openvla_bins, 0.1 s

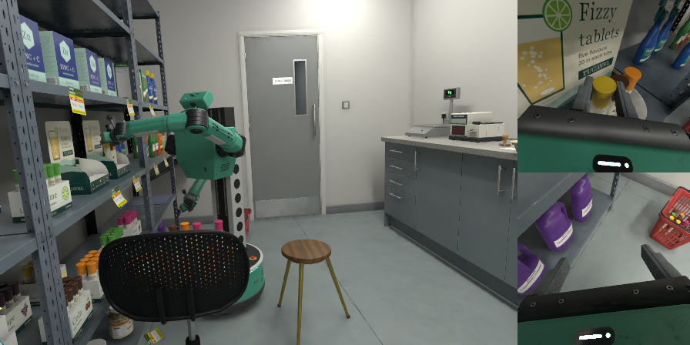R -522 271 2373, -31 45 84, 75 -42 51, 110. L -788 -158 1705, -70 19 69, 67 -15 73, 33. Base. Camera 1170, -5 -98 -17

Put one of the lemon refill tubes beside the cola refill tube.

128 128 128 128 128 128 255 128 130 128 128 128 128 65 128 128 128
